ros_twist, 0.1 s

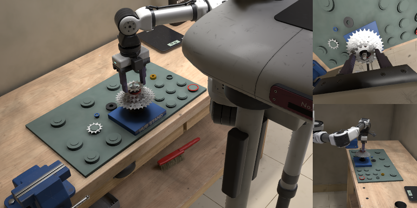R 624 -1 149, 0 1 -100, -17 -99 -1, 59. Base. Camera -149 628 840, 57 -54 -62, -71 -70 -6

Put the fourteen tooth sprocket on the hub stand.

twist: {linear: {x: 0.003, y: -0.001, z: -0.016}, angular: {x: 0.04, y: 0.25, z: 0.00}}
gripper: {position: 0.040}
cmd_vel: {linear: {x: 0.000, y: 0.000}, angular: {z: 0.00}}
